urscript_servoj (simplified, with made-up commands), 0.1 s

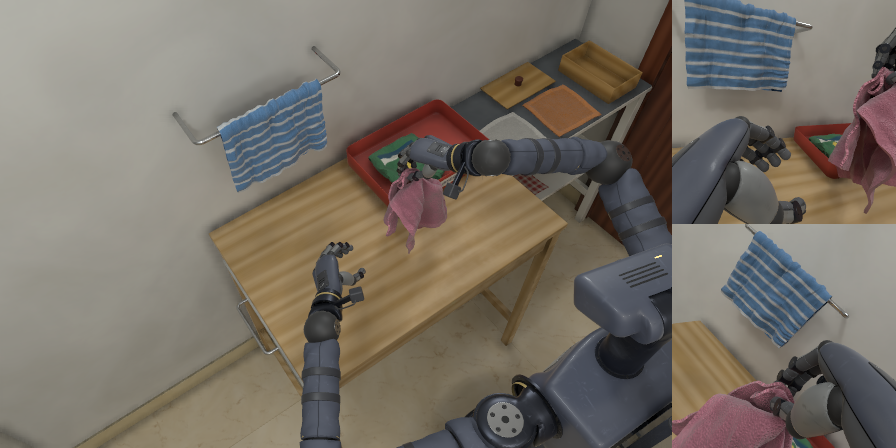R joints 109 16 -74 88 62 -74 53, 601 60 1143, 34 15 -93, 85 36 37, 5, tips 18 43 122, 23 64 127, 5 62 127, -13 53 122, -28 54 110. L joints 85 83 -79 114 111 -23 29, 543 252 1021, 24 -77 -60, -94 -2 -35, 44, tips 15 -17 124, 21 -76 125, 4 -76 126, -13 -77 122, -28 -79 109. Torso joints 557. Base. Camera -53 549 2099, 53 -24 -81, -50 -86 -8
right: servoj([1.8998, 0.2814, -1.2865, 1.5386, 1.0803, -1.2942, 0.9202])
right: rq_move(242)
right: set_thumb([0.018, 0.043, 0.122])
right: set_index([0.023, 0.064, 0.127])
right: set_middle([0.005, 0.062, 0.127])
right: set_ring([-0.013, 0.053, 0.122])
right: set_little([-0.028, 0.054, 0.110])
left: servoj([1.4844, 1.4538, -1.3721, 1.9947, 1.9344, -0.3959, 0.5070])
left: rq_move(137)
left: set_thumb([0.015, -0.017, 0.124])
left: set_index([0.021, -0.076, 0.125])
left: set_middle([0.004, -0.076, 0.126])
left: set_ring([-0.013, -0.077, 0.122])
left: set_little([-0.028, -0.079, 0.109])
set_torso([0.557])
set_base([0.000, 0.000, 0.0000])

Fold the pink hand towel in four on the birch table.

right: servoj([1.9283, 0.2562, -1.3259, 1.5367, 1.0352, -1.3479, 1.0212])
right: rq_move(255)
right: set_thumb([0.021, 0.078, 0.101])
right: set_index([0.020, 0.034, 0.114])
right: set_middle([0.005, 0.046, 0.120])
left: servoj([1.5130, 1.4338, -1.4142, 2.0242, 1.6676, -0.3586, 0.8960])
left: set_little([-0.028, -0.078, 0.109])
set_torso([0.558])
